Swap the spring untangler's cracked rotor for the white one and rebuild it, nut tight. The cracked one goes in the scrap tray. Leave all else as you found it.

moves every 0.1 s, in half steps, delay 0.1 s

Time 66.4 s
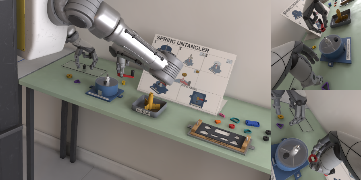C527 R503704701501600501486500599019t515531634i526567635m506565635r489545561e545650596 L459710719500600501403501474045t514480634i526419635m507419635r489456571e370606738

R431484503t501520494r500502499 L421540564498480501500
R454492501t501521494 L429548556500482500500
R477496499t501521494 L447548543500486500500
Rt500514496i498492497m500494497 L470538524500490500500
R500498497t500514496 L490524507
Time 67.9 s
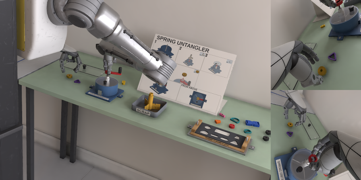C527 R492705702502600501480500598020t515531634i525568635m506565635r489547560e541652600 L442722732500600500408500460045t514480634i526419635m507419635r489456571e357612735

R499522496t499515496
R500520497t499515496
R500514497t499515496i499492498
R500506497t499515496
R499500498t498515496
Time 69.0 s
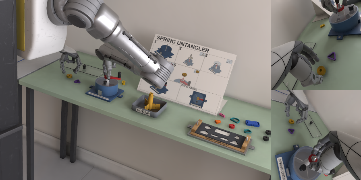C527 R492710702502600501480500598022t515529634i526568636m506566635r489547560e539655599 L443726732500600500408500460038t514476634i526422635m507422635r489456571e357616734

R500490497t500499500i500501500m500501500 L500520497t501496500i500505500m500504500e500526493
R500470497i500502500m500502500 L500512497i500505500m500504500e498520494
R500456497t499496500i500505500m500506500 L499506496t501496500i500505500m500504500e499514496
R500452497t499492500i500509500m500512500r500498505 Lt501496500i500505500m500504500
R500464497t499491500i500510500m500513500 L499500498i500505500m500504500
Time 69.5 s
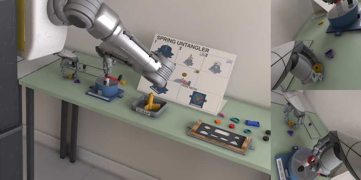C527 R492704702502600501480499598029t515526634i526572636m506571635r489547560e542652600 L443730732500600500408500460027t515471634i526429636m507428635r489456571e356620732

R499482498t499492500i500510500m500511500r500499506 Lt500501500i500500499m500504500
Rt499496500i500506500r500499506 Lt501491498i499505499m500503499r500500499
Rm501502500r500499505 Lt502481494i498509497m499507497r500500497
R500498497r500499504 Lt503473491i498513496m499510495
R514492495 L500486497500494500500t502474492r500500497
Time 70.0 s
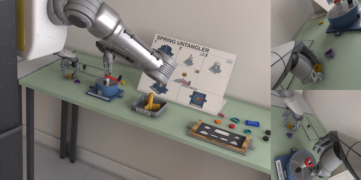C527 R492701702502600501480500598050t513517634i526584636m507584635r489544570e542651601 L443730732500600500408500460022t515470634i525431635m507431635r489456569e356620732

R540484491 L502458496500486500500t502475492i498514496m500510496r500500497
R568480488498498501500 L509434491500478500500t502475492r500500497
R590486482e547450469 L520422483500470500500t502476492r500500497
R602494481501498502500 L536428474500466500500t502476492r500499497
R608498482501498502500 L548438468501464502500t502476492r500499497
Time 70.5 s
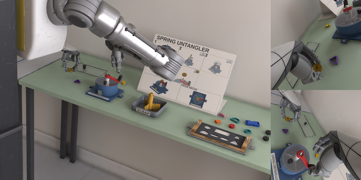C527 R507698699502600500479500598050t513517634i526584636m507584635r489544571e551642593 L445716730501600499417500444022t515469634i526431636m507431635r489456565e352619732

R606498483 L561454461501464502500t502476492r500499497
R605498481498498501500 L569468455500464500500t502476492
R600498482 L572478453500464500500t502476492r500499498
R596498483500498500500 L571482451500464500500t502476492
R576498485 L571484451503464500500t502476492r500498499
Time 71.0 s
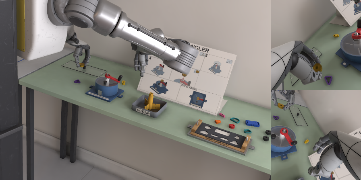C527 R535698696501600500477500597050t513517634i526584636m507583635r489544571e559630586 L462707720501600499440499420022t515469634i526431636m507431635r489455561e370630732

R550496491 L573486450503464500500t501476492
R525496494500500500500 L574486452500464500500t501476492
R509498496 L572486453500464500500t501476492e619522474
L569486453500464500500t501476492e627496475
L568486454501466502500t501476492e627480475
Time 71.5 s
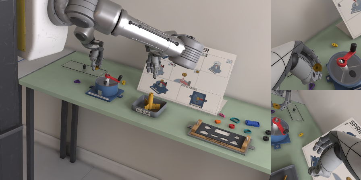C527 R544698694500600500476500597050t513517634i526584636m507583635r489544571e560627584 L480704709501600499469499405022t515469634i526431636m507431635r489453560e399637726

L558486461501472502500t501476492i498514495e609476476
L539490472500480500500t501476492e575482481
L519492486500488500500t501476492e539488489
L504496495500496500500t501476492
Lt501476492
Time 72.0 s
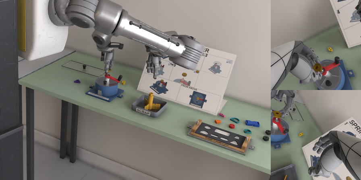C527 R545698694500600500476500597050t513517634i526584636m507583635r489544571e560627584 L492702701501600499488499401021t515469634i526432635m507431635r489453560e416633722

Lt501476492
Lt501476492
Lt501476492
R497498500 Lt501476492
R496498501 Lt501476492
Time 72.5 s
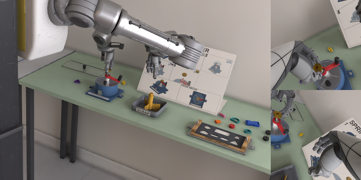C527 R544698694500600500476500597050t513517634i526584636m507583635r489544571e560627584 L492702701501600499488499401021t515469634i526432635m507431635r489453560e416633722

Lt501476492
Lt501476491
Lt501476491
Lt501476492
Lt501476492
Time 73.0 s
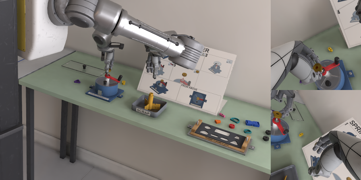C527 R544698694500600500476500597050t513517634i526584636m507583635r489544571e560627584 L492702701501600499488499401021t515469634i526431635m507431635r489453560e416633722

L497500500t501476492e504494502
L497502500499500498500t501476492e505488504
L497508500t501476492e507488503
L497514500t501476492e507492500
L497516500t500476492e509494499
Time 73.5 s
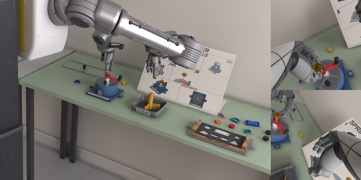C527 R544698694500600500476500597050t513517634i526584636m507583635r489544571e560627584 L492704701501600499488499401021t515469634i526432635m507431635r489453560e417631722

L497512500t500476492e509492499
Lt500476492e507494500
Lt500476492
Lt500476492
Lt500476492
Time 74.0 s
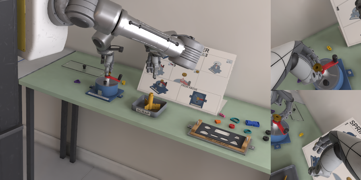C527 R544698694500600500476500597050t513517634i526584636m507583635r489544571e560627584 L492706701501600499488499401021t515469634i526432635m507431635r489453560e418630723

L497500500t500482495i498510497m500507498
L500500500t500494499i499504499m500503499e506496498
L503498500t500501500i500499500m500499500e512488499
L503496500e510488500
L504498499i500499500m500499500e509494499
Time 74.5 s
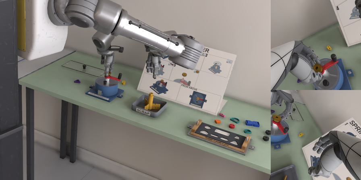C527 R544698694500600500476500597050t513517634i526584636m507583635r489544571e560627585 L492706702501600499488499401025t515472634i526431636m507430635r489453560e420628723

L515500497501500502500t500499500i500498500m500499500e524488492
L526500499502500503500t500501500i500496500m500497500
L521498515t499505500i500493500m500495500r500501503
L501498532t499504500r500503507
L456498534r500503507
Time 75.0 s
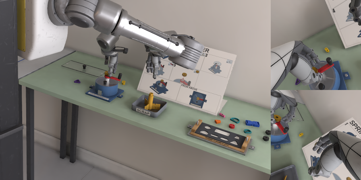C527 R544698694500600500476500597050t513517634i526584636m507583635r489544571e560627584 L497706703500600500488500401033t514474634i526425636m507425635r489454562e423626722

L421500520r500502507
L432500480t502490499e476492515
L479500434t502489499r500500503e536494484
L545498428t500497500
L581500459t500501500
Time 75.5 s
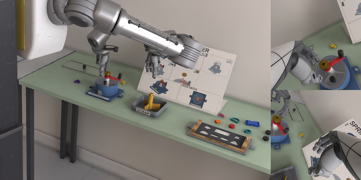C527 R543698695501600500476500597050t513517634i526584636m507583635r489544571e560627585 L487707699501600500488500401037t515474634i526418636m507423635r489456571e424624722

L562498514i500510499
L512498561i499506499m501511498
L449496569i499501500
L415498536m500501500
L433500482t501492499i500499500
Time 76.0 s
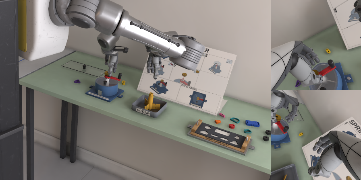C527 R545698694500600500477500597050t513517634i526584636m507583635r489544571e560627584 L492706706500600500488500401045t513485635i525424635m507424635r489456571e420621726

L483500431t502491499e529508482
L546500427t500498500e576500458
L582500460
L563498516i501510499
L513498559i500506499m501511498
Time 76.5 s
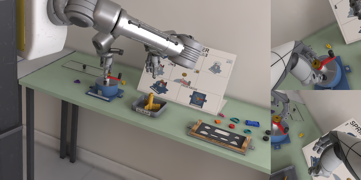C527 R544698695500600500476500597050t513517634i526584636m507583635r489544571e560627585 L496707697500600500488500401041t514475634i526422635m506415637r489456571e430621719

L450496568i500501500
L415496536m500501500
L431500483m500499500
L482500434t502491499
L546500427t500498500e560524457
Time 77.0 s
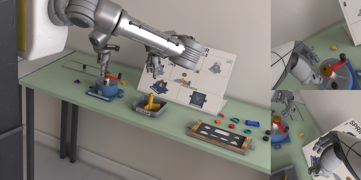C527 R544698694501600500476500597050t513517634i526584636m507583635r489544571e560627584 L486707703501600500488500401036t514476634i526424635m507424635r489456571e423619724

L584498459e564522452
L562500514i500510499e526504481
L512500561m501511498
L449498569i500501500
L416496538m500501500
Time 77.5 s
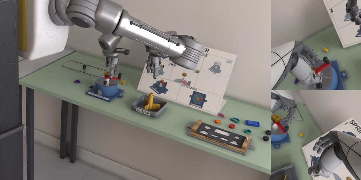C527 R545698694500600500477500597050t513517634i526584636m507583635r489544571e560627584 L496707704500600500488500401037t514477634i525424635m506423635r489456571e425619723

L431498483i500499500
L481500432t502490499
L546502427t500498500
L584500459
L563498516i501510499e526506481
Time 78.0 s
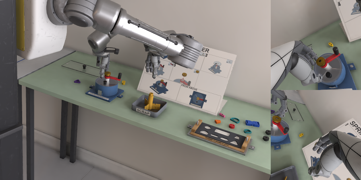C527 R544698694501600500476500597050t513517634i526584636m507583635r489544571e560627585 L491707698500600501489501401042t514474634i525415636m505418636r489456571e429621720

L512498561i500506500m501511498
L449498569i500501500m501505499
L415498536m500501500
L433500482
L484498433t502491499m500499500
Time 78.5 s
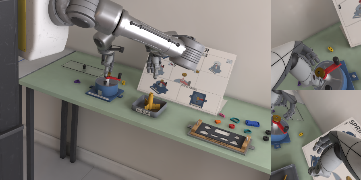C527 R544698694500600500477500597050t513517634i526584636m507583635r489544571e560627584 L487707706500600500488500401039t514479635i526424635m507424635r489456571e420619726

L546500427t500498499
L582500460
L562498514t500501500i500510499
L512498561i500506499m501511498e478492518
L450496568i500501500m500506499e437490543
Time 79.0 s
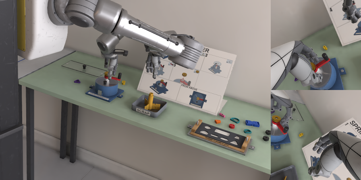C527 R545698694500600500476500597050t513517634i526584636m507583635r489544571e560627584 L497707700499600500488500401036t514475634i525423635m507421636r489456571e428620721

L416498538m500501500
L431500483
L482500434t502491499
L546500427t500498500
L584498459
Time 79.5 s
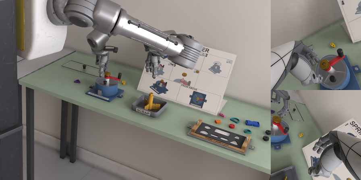C527 R544698694501600500476500597050t513517634i526584636m507583635r489544571e560627585 L487707699500600500488500401037t514475634i525419636m507424635r489456571e425622722

L563498516
L513498559i500506499m501511498
L450498568i500501500e439490542
L415498543m500501500
L429500524i500499500m500499500
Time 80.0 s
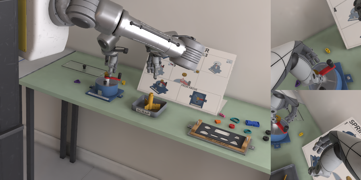C527 R545698694500600500477500597050t513517634i526584636m507583635r489544571e560627584 L492707705500600500488499401045t513485635i526424635m507424635r489456571e421620726

L471498511t502490499m500499500
Lt500497500
Lt500499500
Lt500501500
L496498498
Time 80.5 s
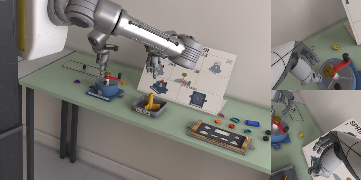C527 R544698694500600500476500597050t513517634i526584636m507583635r489544571e560627584 L486707708500600500488500401035t514474634i526424635m507423635r489456571e418619727

hold
hold
hold
hold
L500498456
